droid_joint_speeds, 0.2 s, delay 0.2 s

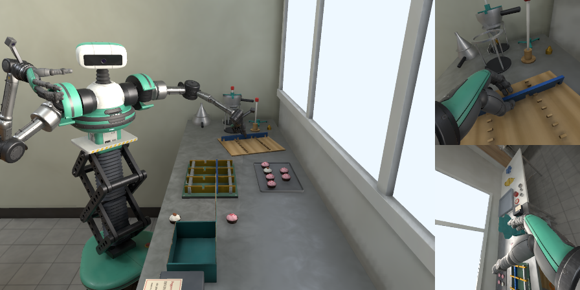R joints 35 58 34 127 75 -89 120, 425 -341 497, 68 73 -4, 66 -63 -40, 96, tips 15 -12 123, 21 106 124, 4 106 125, -13 107 122, -28 104 102. L joints 79 81 -94 77 49 -96 156, 355 708 39, 12 42 -90, 85 -52 -13, 17, tips 15 -31 124, 24 -62 125, 6 -63 125, -10 -40 66, -21 -39 59. Torso joints 272. Base. Camera 1518 -777 660, -64 69 -35, 73 68 0

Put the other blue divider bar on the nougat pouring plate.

[0.00, 0.00, 0.00, 0.00, 0.00, 0.00, 0.00, 0.00, 0.000, 0.000, 0.000, 0.000, 0.000, 0.000, 0.000, 0.000, 0.000, 0.000, 0.000, 0.000, 0.000, 0.000, 0.000, -0.03, -0.03, -0.01, -0.04, 0.01, 0.04, 0.02, 0.82, 0.000, 0.000, 0.000, 0.000, 0.000, 0.000, 0.000, 0.000, 0.000, 0.000, 0.000, 0.000, 0.000, 0.000, 0.000, 0.000, 0.000, 0.000, 0.00]
